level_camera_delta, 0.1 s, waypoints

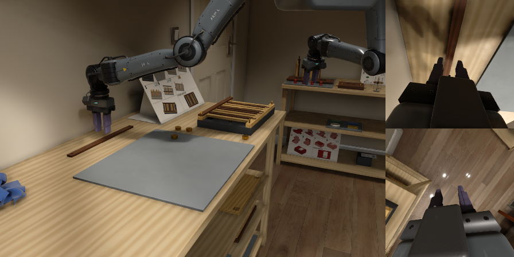R 592 325 1696, 6 94 35, 93 -18 32, 40. L -339 421 1217, 0 100 0, 90 0 -44, 34. Base. Camera 469, 0 32 95, 100 0 0

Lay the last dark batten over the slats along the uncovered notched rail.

R500500500 L500520500 B500500500
